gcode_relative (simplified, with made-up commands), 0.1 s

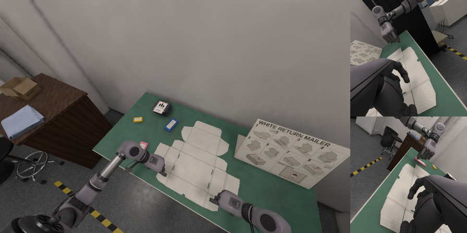R 307 -174 922, 1 9 -100, 9 99 9, 29, tips 15 16 108, 24 77 110, 5 43 74, -11 40 66, -27 38 59. L 307 177 922, 0 -9 -100, -9 99 -9, 29, tips 16 -16 108, 24 -77 110, 5 -43 74, -11 -40 66, -27 -37 60. Base. Camera 225 32 1649, 52 25 -81, 44 -90 0

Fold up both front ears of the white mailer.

T1 G91 G1 X0.2 Y0.6 Z-10.5 A0.0 B0.0 C0.0 S28.9
T2 G91 G1 X0.0 Y-1.2 Z-10.5 A0.0 B0.0 C0.0 S28.4
